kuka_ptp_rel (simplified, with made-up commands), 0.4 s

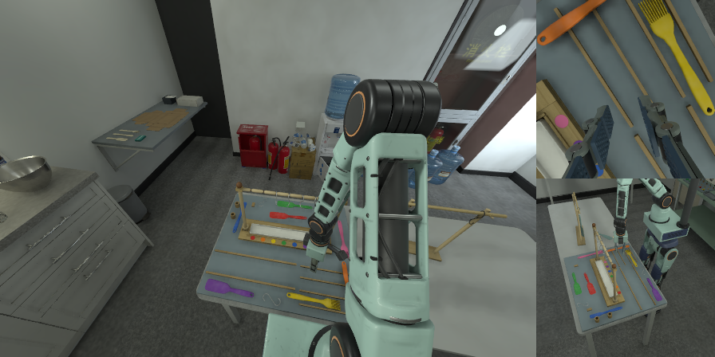R joints -6 38 2 138 -46 9 -20, 331 16 867, -2 -10 -100, -96 29 -1, 34. Torso joints 456. Base. Camera 2 150 1599, 73 13 -67, 17 -98 0

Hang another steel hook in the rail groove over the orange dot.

PTP_REL {A1 6.08, A2 5.72, A3 -3.57, A4 0.34, A5 -4.16, A6 -9.69, A7 -3.69}
